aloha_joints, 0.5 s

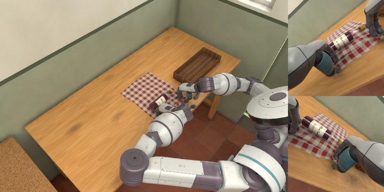R joints 83 44 -48 131 35 -99 60, 663 -129 21, 4 0 -100, 100 0 4, 24, tips 21 35 153, 30 80 154, 6 80 154. L joints 135 45 -109 133 41 -79 97, 653 80 23, 12 1 -99, -99 0 -12, 25, tips 21 -36 153, 29 -81 155, 6 -82 154. Torso joints 282. Base. Camera 159 773 1246, 45 -46 -77, -72 -70 0
[2.363, 0.787, -1.905, 2.324, 0.722, -1.372, 1.698, 0.21, 0.021, -0.036, 0.153, 0.029, -0.081, 0.155, 0.006, -0.082, 0.154, 1.448, 0.760, -0.832, 2.285, 0.605, -1.731, 1.052, 0.20, 0.021, 0.035, 0.153, 0.030, 0.080, 0.154, 0.006, 0.080, 0.154, 0.282, 0.000, 0.000, 0.000]

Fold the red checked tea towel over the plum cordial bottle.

[2.360, 0.782, -1.894, 2.277, 0.800, -1.340, 1.648, 0.09, 0.021, -0.042, 0.153, 0.029, -0.071, 0.155, 0.006, -0.074, 0.154, 1.446, 0.757, -0.837, 2.266, 0.595, -1.716, 1.044, 0.01, 0.021, 0.041, 0.153, 0.030, 0.070, 0.155, 0.006, 0.072, 0.154, 0.282, 0.000, 0.000, 0.000]
